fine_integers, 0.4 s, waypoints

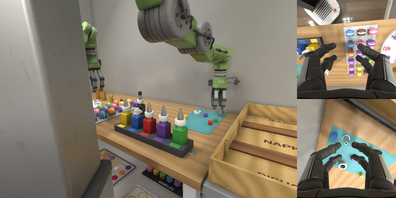R 509 -524 922, 0 0 -100, -99 16 0, 25, tips 18 -20 146, 18 21 147, -18 22 146, -18 -21 146. L 436 100 1045, 0 0 -100, 66 75 0, 52, tips 19 34 146, 18 -34 146, -18 -34 146, -18 34 146. Base. Camera -285 -227 1170, 96 8 -25, 7 -100 -4
50920,-52446,92195,-20404,23862,53,2497,1846,-2037,14625,1842,2061,14660,-1842,2192,14603,-1842,-2069,14642,43550,10018,104502,11129,29367,-27,5231,1856,3436,14630,1842,-3394,14648,-1842,-3440,14645,-1842,3431,14647,0,0,0

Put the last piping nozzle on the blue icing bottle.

50976,-52402,89940,-20404,23853,-99,1263,1846,-1446,14622,1842,1323,14658,-1842,1627,14600,-1842,-1464,14639,43554,10023,104554,11141,29365,-32,5338,1856,3510,14631,1842,-3426,14652,-1842,-3474,14650,-1842,3537,14649,4,2,-1
